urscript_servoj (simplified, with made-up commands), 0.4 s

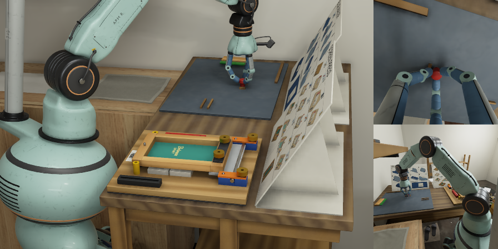R joints 11 31 81 2 57 153, 541 -110 35, 0 0 -100, -97 -25 0, 17, tips 0 -15 146, 15 9 146, -14 9 146. Torso joints 200. Base. Camera -911 -1355 766, 63 65 -42, 71 -70 -3
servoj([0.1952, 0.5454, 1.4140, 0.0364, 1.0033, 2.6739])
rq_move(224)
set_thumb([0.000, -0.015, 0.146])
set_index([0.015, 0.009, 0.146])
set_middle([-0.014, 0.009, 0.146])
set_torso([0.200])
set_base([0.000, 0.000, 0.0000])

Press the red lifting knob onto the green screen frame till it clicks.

servoj([0.1957, 0.5350, 1.4080, 0.0361, 1.0195, 2.6740])
rq_move(253)
set_thumb([0.000, -0.003, 0.140])
set_index([0.000, 0.000, 0.138])
set_middle([0.001, -0.001, 0.137])
set_base([0.000, 0.000, -0.0004])
